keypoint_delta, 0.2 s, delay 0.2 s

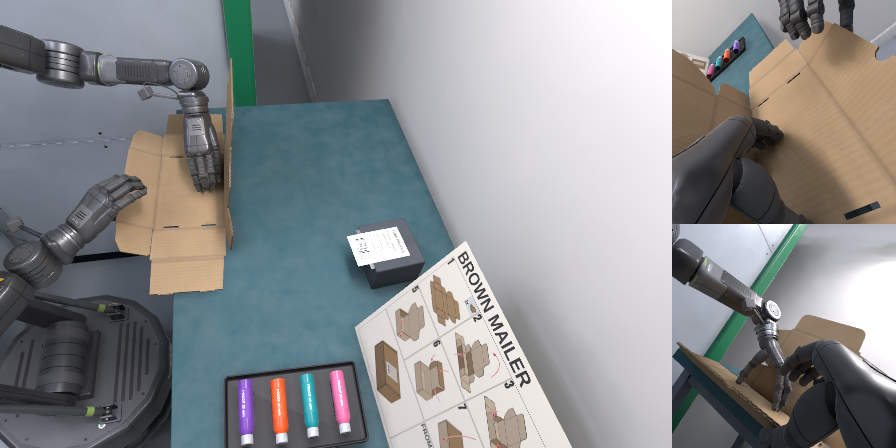R -381 749 623, 44 54 72, 36 -84 41, 64, tips 15 5 124, 21 84 125, 4 85 125, -13 85 121, -28 87 109. L -263 794 762, 2 100 -2, -24 2 97, 96, tips 16 11 123, 21 -106 124, 3 -107 125, -13 -107 121, -28 -103 103. Base. Camera 1671, 7 79 61, 100 -9 0

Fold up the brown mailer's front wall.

R530457524499514468514552461t500508500i500499500m500500500r500500500 L499510498499497495495502513t499496501i500500500m501501501r500500500l499499499 B500500500
